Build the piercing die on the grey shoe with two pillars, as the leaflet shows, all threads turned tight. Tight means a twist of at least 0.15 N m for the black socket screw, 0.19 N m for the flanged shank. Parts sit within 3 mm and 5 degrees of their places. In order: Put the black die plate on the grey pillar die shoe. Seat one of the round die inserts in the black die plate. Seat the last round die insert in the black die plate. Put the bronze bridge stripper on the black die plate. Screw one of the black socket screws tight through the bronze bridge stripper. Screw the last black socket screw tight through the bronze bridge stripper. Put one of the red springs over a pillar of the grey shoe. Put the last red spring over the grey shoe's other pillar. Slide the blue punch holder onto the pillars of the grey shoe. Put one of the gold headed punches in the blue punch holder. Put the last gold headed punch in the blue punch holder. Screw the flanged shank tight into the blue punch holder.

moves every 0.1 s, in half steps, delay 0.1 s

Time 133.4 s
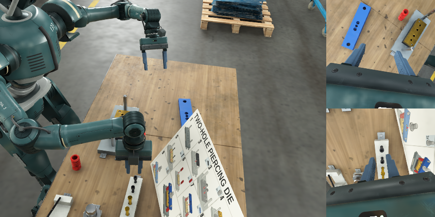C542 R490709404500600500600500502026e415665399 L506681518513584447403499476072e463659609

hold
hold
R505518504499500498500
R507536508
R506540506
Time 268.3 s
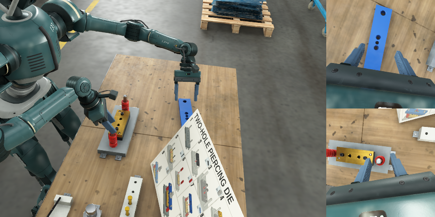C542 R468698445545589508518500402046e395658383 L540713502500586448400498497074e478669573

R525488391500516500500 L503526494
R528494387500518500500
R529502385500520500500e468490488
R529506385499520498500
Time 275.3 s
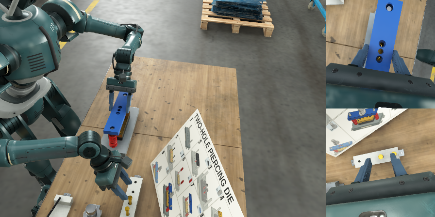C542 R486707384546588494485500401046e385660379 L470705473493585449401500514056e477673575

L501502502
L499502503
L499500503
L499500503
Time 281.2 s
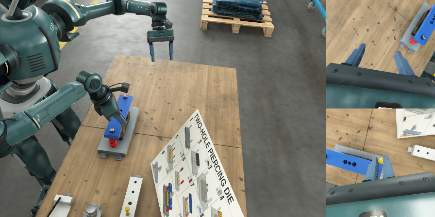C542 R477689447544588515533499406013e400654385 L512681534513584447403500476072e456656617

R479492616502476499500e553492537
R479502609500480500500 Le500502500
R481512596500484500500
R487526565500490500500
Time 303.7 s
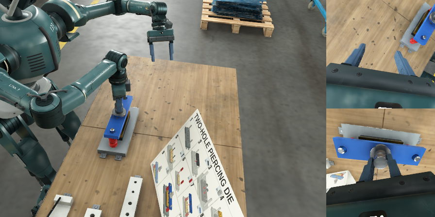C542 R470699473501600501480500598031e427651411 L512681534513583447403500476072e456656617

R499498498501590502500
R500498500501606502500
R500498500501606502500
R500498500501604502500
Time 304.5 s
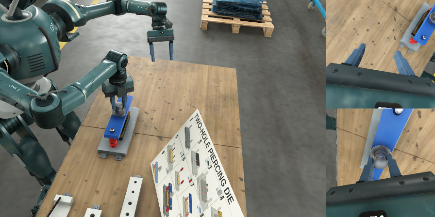C542 R470699473500600500595500532031e428651411 L512681534513583447403500476072e456656616

R501498502501606502500
R501498502501606502500
R501498502500606500500
R500498500500606500500
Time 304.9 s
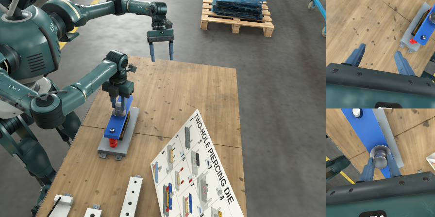C542 R470699473500600501588501453031e428651412 L512681534513583447403500476072e456656616

R500498500500606500500
R503498501500606500500
R503498501501602502500
R502498499502578499500
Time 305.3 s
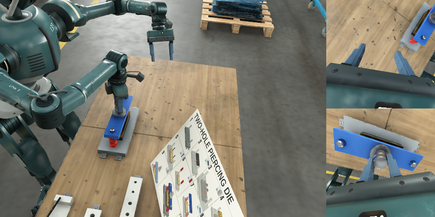C542 R470699473500600500528500404031e428652412 L512681534513583447403500476072e456656617

R502498499502550499500
R502498499502538499500
R502498499502536499500
R502498499503536501500
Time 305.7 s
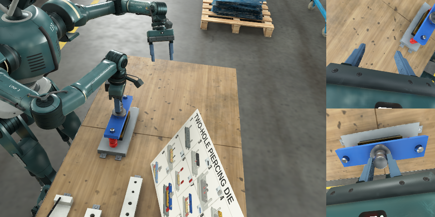C542 R470699473500600500489500401031e428652412 L512681534513583447403500476072e456656617

R502498499503534501500
R502498499502534499500
R502498499502536499500
R502498499503536501500
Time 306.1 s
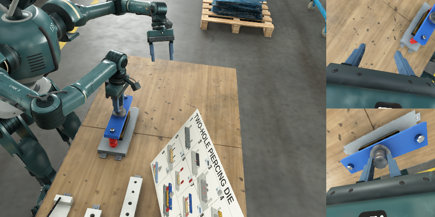C542 R470699473500600500463500407031e428652412 L512681534513583447403500476072e456656617

R502498499503534501500
R502498499502534499500
R502498499502540499500
R502498499503566501500
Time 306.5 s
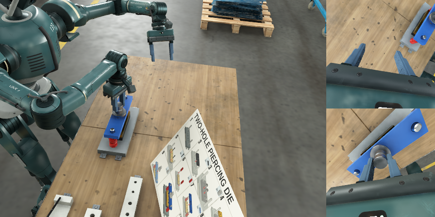C542 R470699473500600500439500421031e428652412 L512681534513583447403500476072e456656617

R502498499501592502500
R502498499501604502500
R501498497500606500500
R501498497500606500500
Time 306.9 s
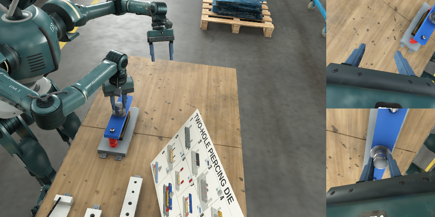C542 R470699473500600501402500478031e428652412 L512681534513583447403500476072e456656617

R501498497501598502500
R501498497501562502500
R501498497501522502500
hold
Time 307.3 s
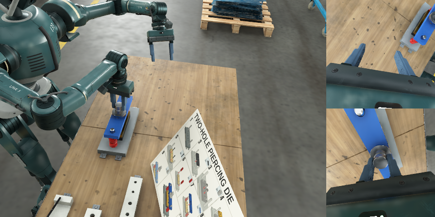C542 R470699473500600501406500534031e428653412 L512681534513583447403500476072e456656617

hold
R500498500
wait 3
R499500498502456499510
R501500497502412499500
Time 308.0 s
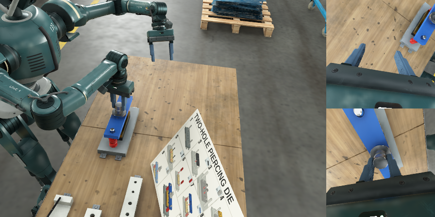C542 R470699473500600501405500531031e428653412 L512681534513583447403500476072e456656616

R501500497500398500500
R500500500500398500500
R498500501500396500500
R500500500500398500500
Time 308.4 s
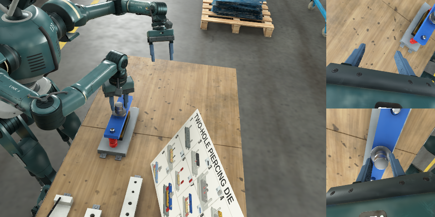C542 R470699473500600501410500456041e427652411 L512681534513583447403500476072e456656616

R500500500502398499500
R500500500502398499500
R500500500500398500500
R500500500499398498500
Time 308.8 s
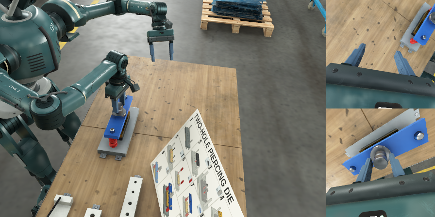C542 R470699473500600501467501405041e427652411 L512681534513583447403500476072e456656617

R500500500501398497500
R500500500502398499500
R500500500500396500500
R500500500500398500500
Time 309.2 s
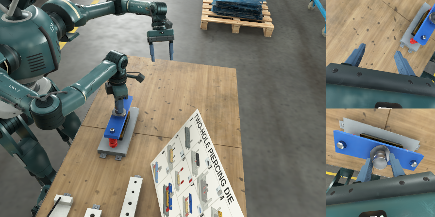C542 R470699473500600501543501410041e427652411 L512681534513583447403500476072e456656617

R500500500500398500500
R500500500500398500500
R500500500501398497500
R500500500502398499500
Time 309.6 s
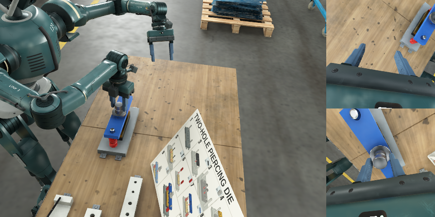C542 R470699473500600501594500467041e428652412 L512681534513583447403500476072e456656617

R500502500500398500500
R501502502500398500500
R500500500502396499500
R500498500502398499500
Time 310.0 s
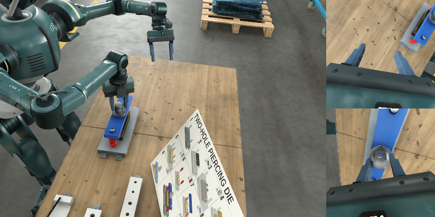C542 R470700473500600501590500543041e428651412 L512681534513583447403500476072e456656617

R500500500499398498500
R500500500499398498500
R500500500500398500500
R502500499500398500500
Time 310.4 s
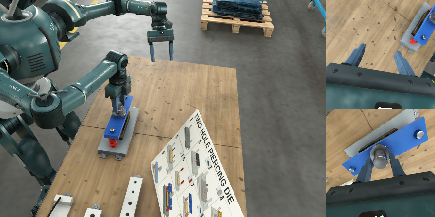C542 R470699473500600501534499594041e427651411 L512681534513583447403500476072e456656617

R500500500500396500500
R500500500502398499500
R500500500502398499500
R500500500500406500500
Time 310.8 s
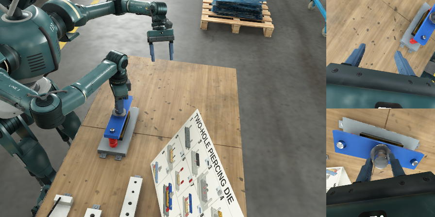C542 R470699473500600501458499591041e427651411 L512681534513583447403500476072e456656617

R500500500500442500500
R500500500500480500500
hold
hold
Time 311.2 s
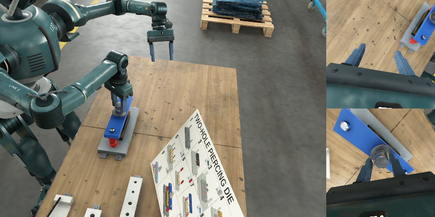C542 R470699473500600501428499570041e427651411 L512681534513583447403500476072e456656617

R500500500500542500460
R500500500500586500500
R500500500500602500500
R502500499498602501500
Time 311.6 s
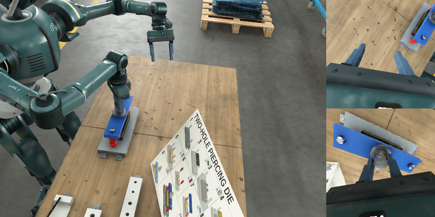C542 R470699473500600501463499593032e427651411 L512681534513583447403500476072e456656617

R502500499498602501500
R502500499500604500500
R502500499500604500500
R502500499501602502500
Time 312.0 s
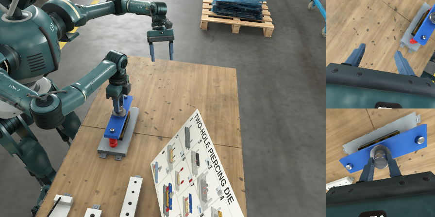C542 R470699473500600501539499592031e427651411 L512681534513583447403500476072e456656617

R502500499501604502500
R502500499501602502500
R502500499501602502500
R502500499501604502500
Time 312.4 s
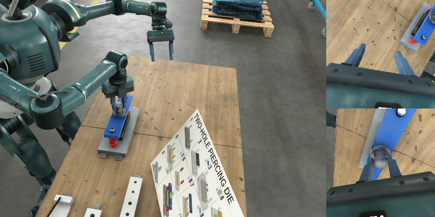C542 R470700473500600501593499538031e427652411 L512681534513583447403500476072e456656617

R502500499500602500500
R502500499500602500500
R502500499501602502500
R502500499501602502500
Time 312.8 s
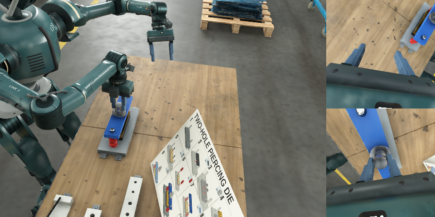C542 R470700473501600501592500461031e427652411 L512681534513583447403500476072e456656617

R503500501501602502500
R503500501501598502500
R502500499500576500500
R502500499502548499500
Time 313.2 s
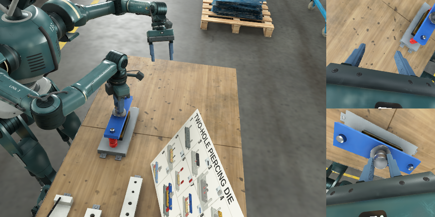C542 R470700473500600500543500410031e428652412 L512681534513583447403500476072e456656616

R502500499503536501500
R503500501503534501500
R503500501503534501500
R503500501503534501500
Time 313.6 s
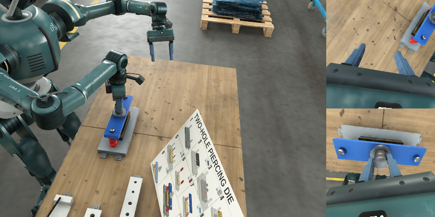C542 R470700473500600500515500401031e428652412 L512681534513583447403500476072e456656617

R502500499503534501500
R502500499502534499500
R502500499502534499500
R504500500503534501500
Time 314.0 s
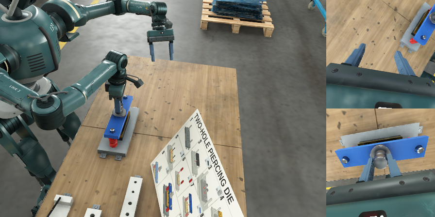C542 R470700473500600500489500401031e428653412 L512681534513583447403500476072e456656617

R504500500503534501500
R502500499502538499500
R502500499502562499500
R503500498503588501500
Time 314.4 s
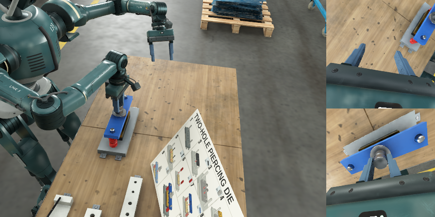C542 R470700473500600500460500408031e428653412 L512681534513583447403500476072e456656617

R504500500503602501500
R503500498503604501500
R503500498502604499500
R503500498500602500500
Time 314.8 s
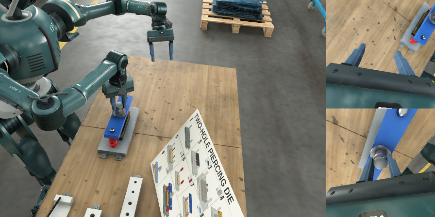C542 R470700473500600501408500461031e428653412 L512681534513583447403500476072e456656617

R503500498500602500500e499496498
R503500498500596500500
R503500498500560500500
hold
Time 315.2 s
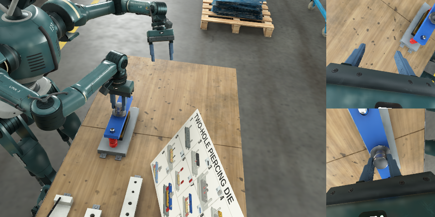C542 R470700473500600501405500531031e428653412 L512681534513583447403500476072e456656617

hold
hold
R500500500
hold
hold
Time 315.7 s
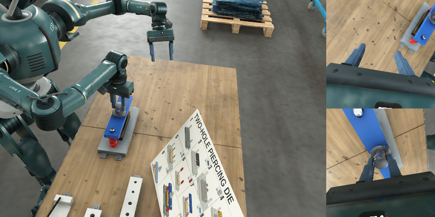C542 R470700473500600501406500535031e428653412 L512681534513583447403500476072e456656617

hold
R502500499500456500510
R503500498500412500500
R503500498500398500500
R500500500500398500500
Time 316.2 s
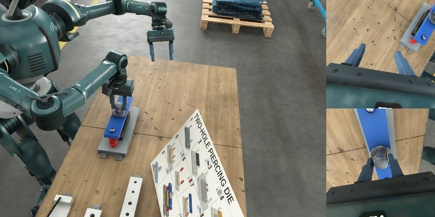C542 R470700473500600501400500503040e428653412 L512681534513583447403500476072e456656617

R498500501502398499500
R500500500502398499500
R500500500500398500500
R500500500500398500500
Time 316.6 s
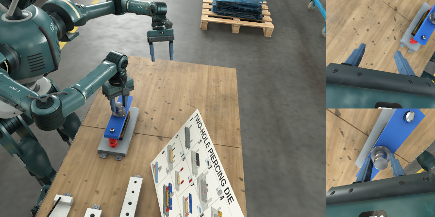C542 R471700473500600501427501432041e427653411 L512681534513583447403500476072e456656617

R500500500500396500500
R500500500500398500500
R500500500501398497500
R500500500501396497500
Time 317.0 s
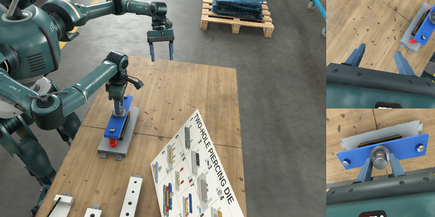C542 R471700473500600501496501400041e428652412 L512681534513583447403500476072e456656617

R500500500500398500500
R501500502500398500500
R500500500500398500500
R500500500500398500500
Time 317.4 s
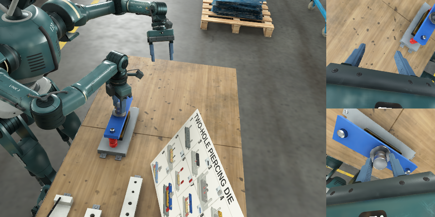C542 R471700473500600501568501427041e428652412 L512681534513583447403500476072e456656617

R500500500502398499500
R500500500502398499500
R500500500500398500500
R500500500500398500500
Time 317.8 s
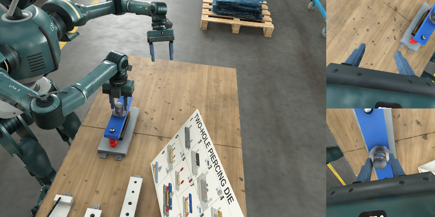C542 R471700473500600501600500495041e427652411 L512681534513583447403500476072e456656617

R500500500502398499500
R500500500502396499500
R500500500499398498500
R500500500499398498500
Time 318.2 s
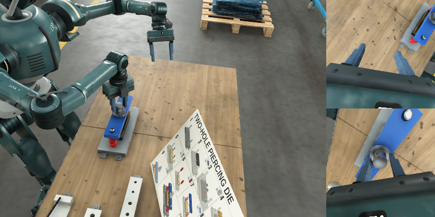C542 R470700473500600501574499567041e427651411 L512681534513583447403500476072e456656617

R500500500500398500500
R500500500500398500500
R500500500502396499500
R500500500502396499500
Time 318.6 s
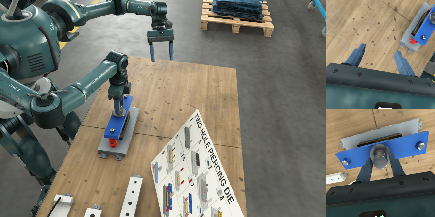C542 R471700473500600501506499600041e428651412 L512681534513583447403500476072e456656617

R500500500500398500500
R500500500500406500500
R500500500500440500500
hold
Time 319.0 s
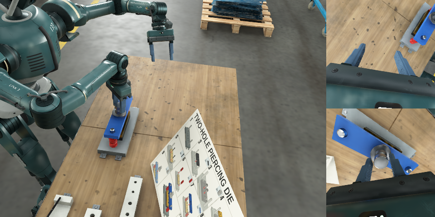C542 R470700473500600501435499576041e428651411 L512681534513583447403500476072e456656617

R500500500500498500500
hold
R500500500500508500460
R500500500500544500500
